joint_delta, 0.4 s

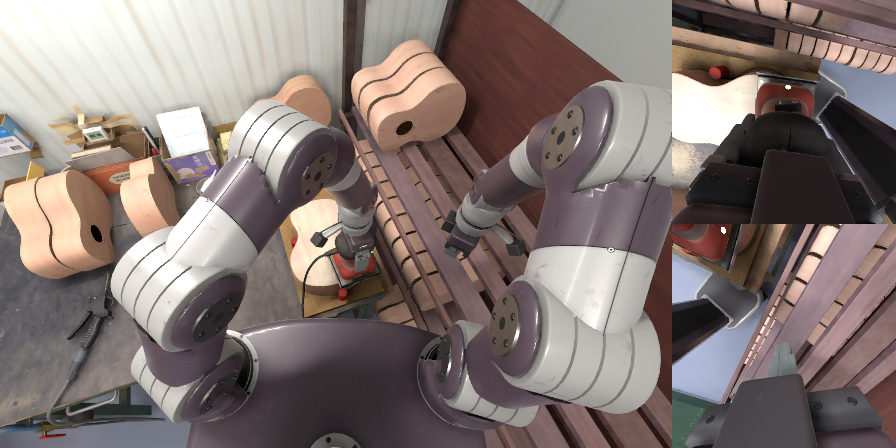R joints 14 3 39 115 0 23 -73, 333 -257 1019, 1 0 -100, 86 -50 1, 0. L joints -36 24 36 95 5 27 -38, 350 -37 969, -3 -2 -100, -94 -34 4, 80. Torso joints 800. Base. Camera 10 -1 1660, 52 1 -86, 2 -100 0

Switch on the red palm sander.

R500503499497500502499501 L520541483454482525497490 B500500500
